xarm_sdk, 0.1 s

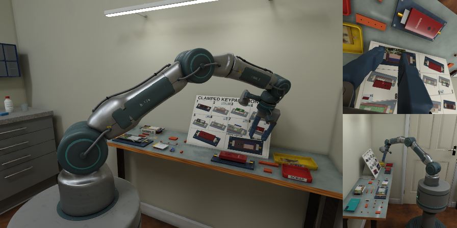R 603 -424 122, 22 27 -94, -7 96 26, 37. Base. Camera -328 -447 405, 88 42 -22, 43 -90 1
arm.set_servo_cartesian([602.5, -423.6, 122.4, 164.5, 13.4, -179.4])
arm.set_gripper_position(346)
base.move(0.0, 0.0, 0.0)

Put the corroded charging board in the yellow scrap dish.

arm.set_servo_cartesian([602.8, -422.9, 122.4, 164.5, 13.4, -179.4])
arm.set_gripper_position(313)
base.move(-1.0, -57.0, 0.0)
